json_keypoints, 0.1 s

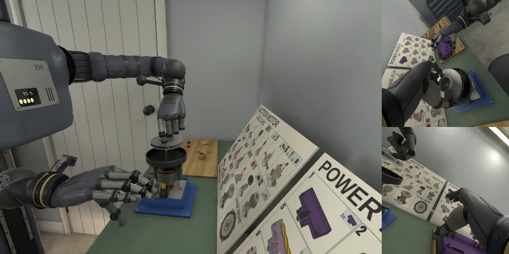R 414 -125 126, 76 11 -64, 65 -3 76, 96, tips 15 -12 123, 21 106 124, 4 106 125, -13 107 122, -28 104 102. L 428 84 181, 0 2 -100, -8 100 2, 25, tips 16 -20 107, 17 -73 107, 6 -45 63, -10 -42 56, -22 -41 51. Base. Camera 561 -421 372, -12 95 -28, 99 12 -1
{"right": {"points": [323.2, -138.3, 203.1, 376.7, -123.2, 81.9, 451.8, -126.9, 170.2], "thumb": [15.0, -12.1, 123.1], "index": [21.1, 105.7, 124.2], "middle": [4.0, 106.4, 125.3], "ring": [-12.5, 106.7, 121.6], "little": [-28.2, 104.4, 102.2]}, "left": {"points": [427.3, 82.1, 300.9, 425.7, 106.3, 181.2, 429.5, 61.6, 180.6], "thumb": [16.1, -19.5, 106.6], "index": [16.8, -73.4, 107.2], "middle": [6.4, -45.3, 62.9], "ring": [-10.5, -42.3, 55.9], "little": [-21.9, -41.4, 51.2]}, "base": [0.0, 0.0, 0.000]}

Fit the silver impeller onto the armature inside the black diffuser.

{"right": {"points": [322.6, -137.5, 203.0, 376.0, -122.5, 81.8, 451.2, -126.1, 170.1], "thumb": [14.9, -12.0, 123.1], "index": [21.1, 105.6, 124.3], "middle": [3.9, 106.3, 125.3], "ring": [-12.6, 106.7, 121.6], "little": [-28.2, 104.3, 102.2]}, "left": {"points": [425.3, 75.6, 288.8, 424.6, 90.8, 168.8, 426.6, 61.1, 168.7], "thumb": [17.1, -25.3, 105.4], "index": [17.7, -67.6, 105.4], "middle": [6.4, -44.6, 62.5], "ring": [-10.7, -42.6, 55.5], "little": [-21.2, -40.5, 52.0]}}
